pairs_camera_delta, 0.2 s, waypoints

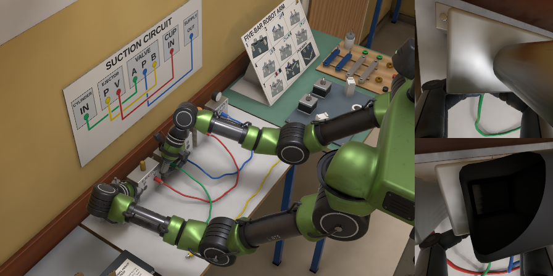R -109 101 1822, 1 56 83, 62 -65 44, 6, tips 0 -12 128, 12 12 130, -12 11 130. L -238 228 1691, 5 50 87, 51 -76 41, 6, tips 0 11 127, 12 -12 130, -12 -11 130. Base. Camera 1384, 0 -72 -70

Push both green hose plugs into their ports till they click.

R: position x=+1 y=-1 z=+0 rotation rx=-0.1 ry=+0.0 rz=+0.0 grip=-6 thumb thumb_x=+0 thumb_y=+15 thumb_z=-11 index index_x=+0 index_y=-13 index_z=-8 middle middle_x=+0 middle_y=-12 middle_z=-7 | L: position x=+0 y=+0 z=+0 rotation rx=+0.0 ry=+0.1 rz=-0.1 grip=-6 thumb thumb_x=+0 thumb_y=-14 thumb_z=-10 index index_x=+0 index_y=+13 index_z=-8 middle middle_x=+0 middle_y=+12 middle_z=-7 | base forward=+0 left=+0 turn_left=+0.0
